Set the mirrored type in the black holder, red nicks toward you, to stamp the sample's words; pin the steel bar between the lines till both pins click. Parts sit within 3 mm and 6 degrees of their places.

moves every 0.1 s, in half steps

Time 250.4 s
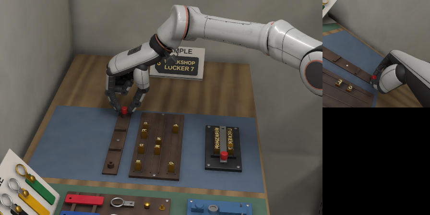C532 R480696565493600500401493510003t522548675i523584677m509562604r486557592l470556583e591626493

Rt501509497i501490496m500500499r500500499l501500500
Rt503528490i505472489m500500495r500500496l500500496
Rt504539484i507463483r500500496l501501496
Rm500500495r500500496l501501496
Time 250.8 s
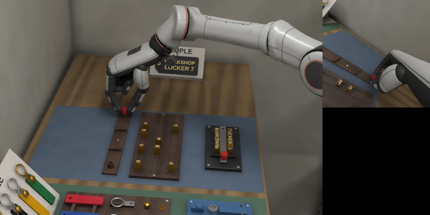C532 R480696565493600500401493510001t522550675i524582677m509562601r486557591l470556581e591626493

R503494496m500500496r500500496l501501496
R503478496m500500496r500500496
R509462495t506537484m500500496r500501496l500501497
R537456488t507537484m500500496r500501496l500501497
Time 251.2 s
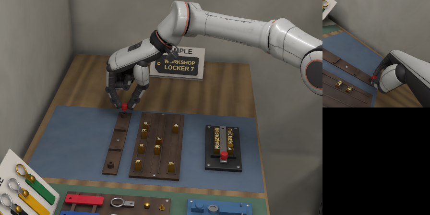C532 R480692565493600500401493510000t519550675i523581677m509562596r486557585l470557577e592625492

R570462481m500500496r500501496l500501497
R590476477m500500496r499501496l500501497
R600494474
R604502473m500501497r499502498l500501499
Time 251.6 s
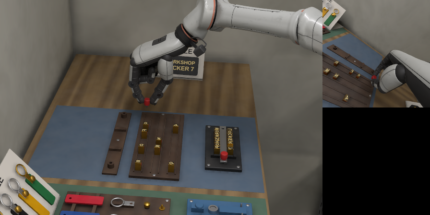C532 R498687560492600501401492510000t520550675i523581677m509562591r486558581l469559573e605614483

R606500472
R605500471498498497500
R605502471t508537484m500501499r500502499
R606502472
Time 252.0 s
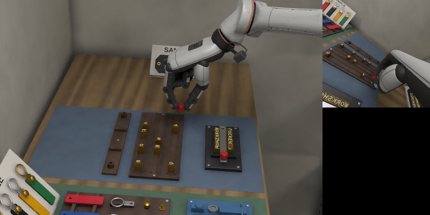C532 R518687555492600501401492510001t520550675i523581677m509563589r486560580l469559572e619607471

R604500473
R600504474
R594510475
R562524483
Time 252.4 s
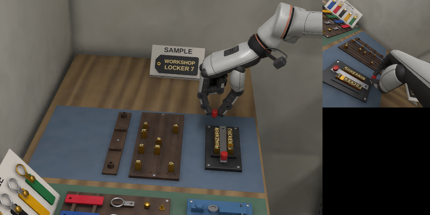C532 R543688549492600501401492510001t520550675i523581677m509564589r486561579l469559572e629604460

R529534490
R510526494
hold
hold
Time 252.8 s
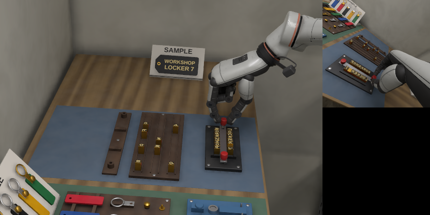C532 R547693548493600500401493510001t520550675i523581677m509564589r486561579l469559572e629604459

R501498497499500498500
hold
Rt508537484i506466484
R501500497
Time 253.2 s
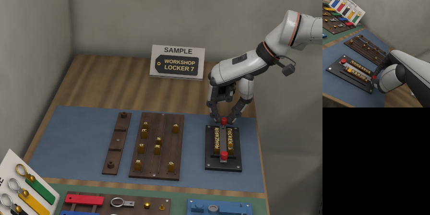C532 R547692548494600499401494510001t521550675i523581677m509564589r486561579l469559572e629604459

R501502497502500499500
R499506498503500498500
R499506498
R501508497
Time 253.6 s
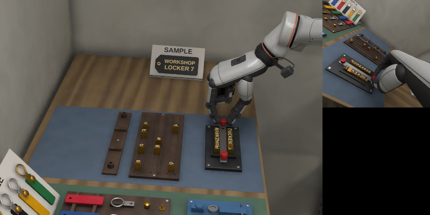C532 R546694548495600501401495510001t521550675i523582677m509564589r486561579l469559572e629604459

R503508496
R503508496
R501508497
R501510497
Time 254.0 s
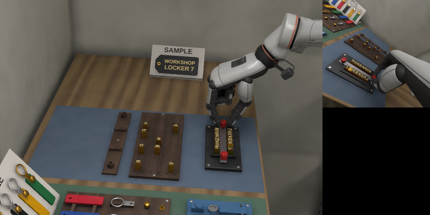C532 R547694548495600501401495510001t521550675i523581677m509564589r486561579l469559572e629604459

hold
hold
R501512497t508537483
R503516496
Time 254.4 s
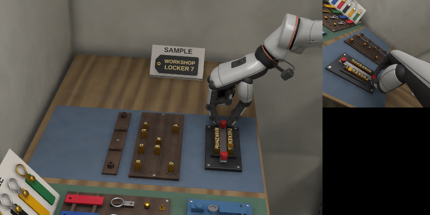C532 R547695548495600501401494510001t521550675i523582677m509564589r486561579l469559572e629604459

R503520496
R502522495
R502522495
R502518495t503536485i507464483
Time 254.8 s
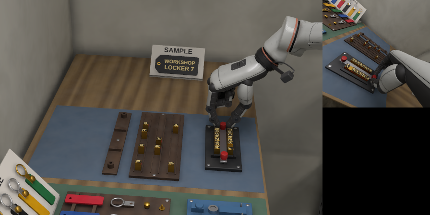C532 R547696548494600501401494510001t523551675i523582677m509564589r486561579l469559572e629604460

R502518495
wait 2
R503512496
R501508497
R501502497
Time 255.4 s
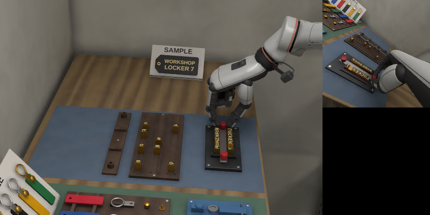C532 R547696548494600501401494510001t522550675i523582677m509564588r486561579l469559572e629604460

R501500497
R501498497
R502496499
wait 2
Rt502519494i503481493
Rt499500500i500499500
Rt500499500i500501500
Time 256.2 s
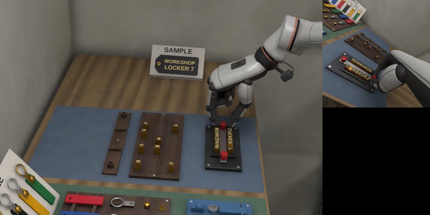C532 R547696548495600500401495510003t522549676i523583677m509564588r486561579l469559572e629604460

Rt500499500i500501500
Rt500499499i500501499
hold
R501486497t500494500i499506500m500499502r500499502l500499502
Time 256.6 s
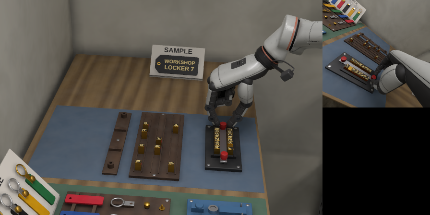C532 R547695548495600501401495510006t522547675i523585677m509564589r486561579l469559572e629604460

R501460497t500488501i499515501m500500503l500500504
R512432498499500503500t500484501i499519501m500498510r500497508l500499505
R531414501500500504500t500484501i500516501m500499506r500498506l501497508
R551410508500500504500i500508500m500498511
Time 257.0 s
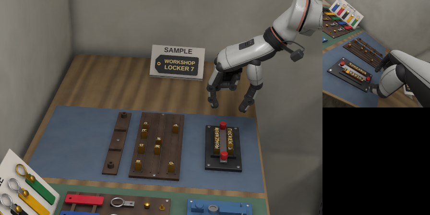C532 R549682549493600501401493510030t522531676i522604678m509562597r486558586l469557579e631603456

R567416513498500505500m500500508r500500503l501499503
R567430513497500504500r500500503l501500503
R555446508r500500503
R534466504m500500501r500500503
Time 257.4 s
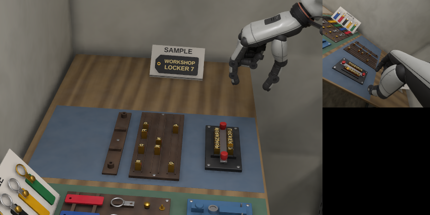C532 R563665552489599501401489510037t522526677i522607678m509562605r486558591l470556584e633603452

R514486501r500500503
hold
Rr500499502
hold
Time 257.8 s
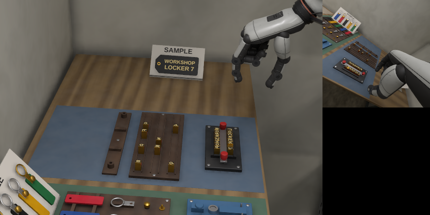C532 R564665552490599500401490510037t522526677i522607678m509562605r486557594l470556584e633603453

hold
hold
hold
hold
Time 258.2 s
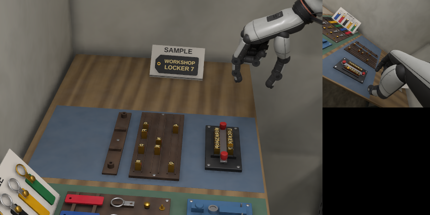C532 R564665552490599500401490510037t522526677i522607678m509562605r486557594l470556584e633603453

hold
hold
hold
hold
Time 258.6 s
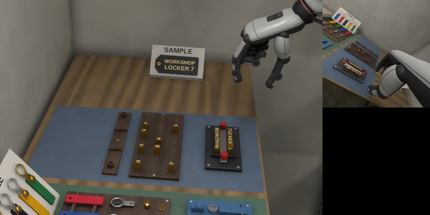C532 R564665552490599500401490510037t522526677i522607678m509562605r486557594l470556584e633603453

done
